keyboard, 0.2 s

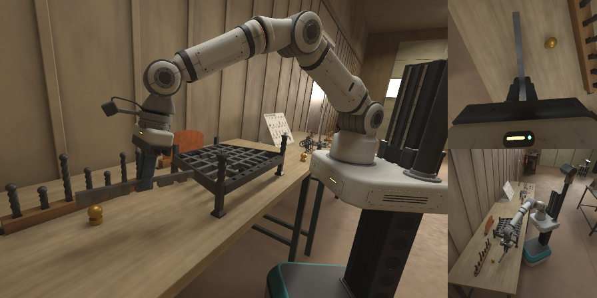R -163 201 430, -15 98 -12, -62 0 78, 12. Base. Camera 329, 2 26 97, 100 -7 0

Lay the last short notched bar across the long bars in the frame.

> d13 r41 w25 e7 x12
